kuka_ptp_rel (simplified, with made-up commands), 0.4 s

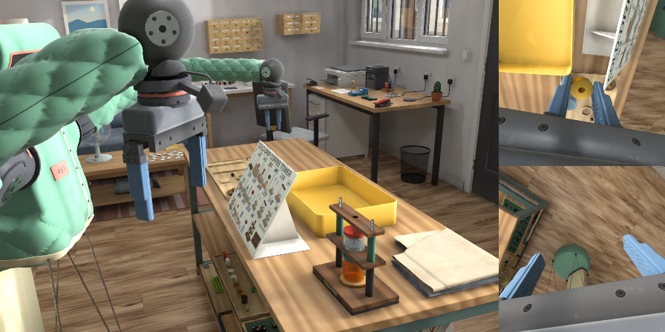R joints 147 81 -118 100 -77 116 -134, 587 -653 520, 0 0 -100, -43 -90 0, 110. L joints 117 66 -112 100 -80 91 131, 748 488 323, 0 1 -100, -99 -15 0, 29. Torso joints 648. Base. Camera 707 -1216 742, -3 95 -32, 100 2 -5

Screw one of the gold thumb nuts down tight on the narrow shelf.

R: PTP_REL {A1 0.08, A2 0.04, A3 0.05, A4 0.03, A5 0.02, A6 0.09, A7 0.02}
L: PTP_REL {A1 -1.45, A2 -8.01, A3 0.57, A4 -0.72, A5 2.33, A6 -2.54, A7 5.43}
L: GRIP(0.0)
